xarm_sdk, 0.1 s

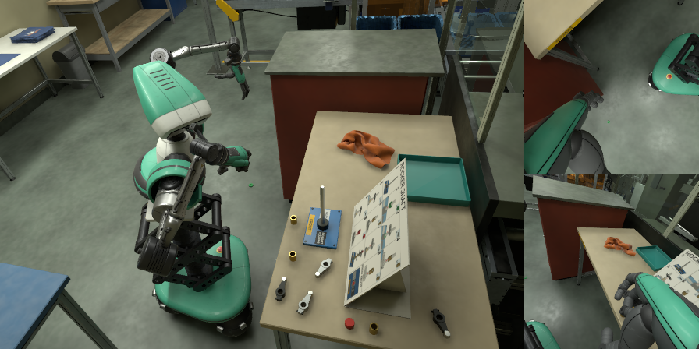R 288 -236 1150, -15 31 -94, 91 42 0, 29, tips 16 17 107, 16 78 108, 6 43 74, -10 40 66, -22 39 60. L 288 447 1082, -66 24 -71, -67 24 70, 96, tips 15 37 106, 21 -130 107, 4 -130 108, -13 -131 104, -31 -125 83. Base. Camera 365 -1169 1922, 1 75 -66, 99 -12 -12
right.set_servo_cartesian([288.0, -235.6, 1150.4, -179.8, -19.9, 114.8])
right.set_gripper_position(256)
right.move_thumb(15.9, 16.6, 106.7)
right.move_index(16.1, 77.6, 107.7)
right.move_middle(6.2, 43.4, 74.0)
right.move_ring(-10.3, 40.1, 65.8)
right.move_little(-21.6, 39.0, 59.7)
left.set_servo_cartesian([287.9, 446.9, 1081.7, 135.3, 0.3, -109.7])
left.set_gripper_position(850)
left.move_thumb(15.1, 36.6, 106.0)
left.move_index(21.2, -129.9, 106.7)
left.move_middle(4.1, -130.2, 108.0)
left.move_ring(-12.7, -130.6, 104.2)
left.move_little(-30.7, -125.1, 83.3)
base.move(0.0, 0.0, 0.0)

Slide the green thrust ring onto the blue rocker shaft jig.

right.set_servo_cartesian([288.2, -234.8, 1150.3, -179.8, -19.8, 114.8])
right.set_gripper_position(257)
right.move_thumb(15.5, 16.6, 106.8)
right.move_index(16.3, 77.8, 107.4)
right.move_middle(6.2, 44.0, 74.6)
right.move_ring(-10.4, 40.1, 65.8)
right.move_little(-21.0, 39.1, 59.1)
left.set_servo_cartesian([288.1, 447.7, 1081.2, 135.4, 0.2, -109.6])
left.move_thumb(14.7, 36.5, 106.4)
left.move_index(20.9, -130.4, 107.0)
left.move_ring(-12.5, -131.4, 104.1)
left.move_little(-30.9, -124.9, 84.2)
base.move(1.0, 24.9, 0.0)
